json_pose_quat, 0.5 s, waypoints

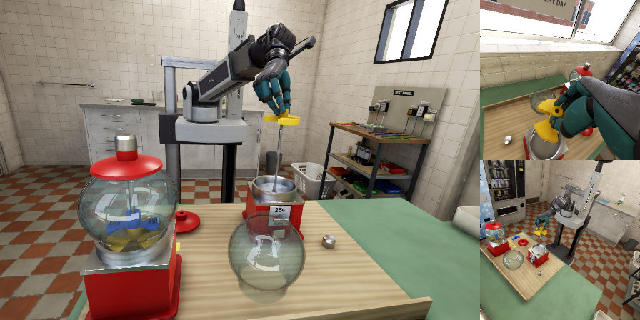R 677 186 344, 32 26 -91, 65 -76 1, 16, tips 16 32 122, 23 64 123, 6 62 122, -7 29 64, -16 31 56. Base. Camera 1234 -17 401, -93 17 -32, 16 98 6
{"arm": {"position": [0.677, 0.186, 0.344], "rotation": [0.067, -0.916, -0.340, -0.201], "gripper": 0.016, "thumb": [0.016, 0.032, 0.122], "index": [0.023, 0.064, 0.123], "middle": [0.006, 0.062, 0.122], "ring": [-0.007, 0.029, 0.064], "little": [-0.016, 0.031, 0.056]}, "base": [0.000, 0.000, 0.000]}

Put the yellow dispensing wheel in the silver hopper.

{"arm": {"position": [0.676, 0.186, 0.331], "rotation": [0.066, -0.917, -0.340, -0.197], "gripper": 0.001, "thumb": [0.017, 0.047, 0.117], "index": [0.022, 0.056, 0.121], "middle": [0.006, 0.057, 0.120], "ring": [-0.008, 0.028, 0.064], "little": [-0.016, 0.031, 0.057]}, "base": [0.000, 0.001, 0.000]}
